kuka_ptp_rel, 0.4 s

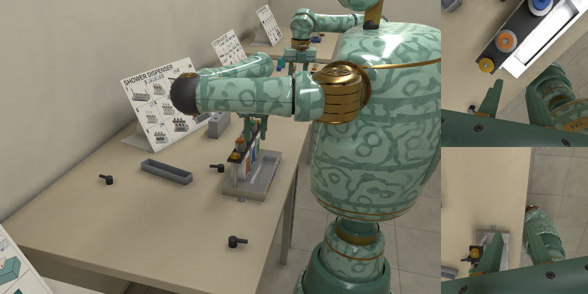R joints 99 77 -86 128 -124 117 71, 357 -335 270, 1 0 -100, -86 -51 -1, 37. L joints 92 25 -92 125 120 -107 -92, 326 56 206, -1 -1 -100, -72 -69 1, 37. Torso joints 380. Base. Camera -171 1061 730, 47 -76 -45, -85 -52 0

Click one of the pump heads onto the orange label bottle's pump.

R: PTP_REL {A1 -0.16, A2 -0.51, A3 -0.17, A4 -0.85, A5 -0.06, A6 -0.11, A7 -0.28}
L: PTP_REL {A1 -0.25, A2 0.00, A3 0.10, A4 -0.78, A5 0.05, A6 -0.07, A7 -0.74}
SET_base({forward -82.9, left 17.9, turn_left -0.07})
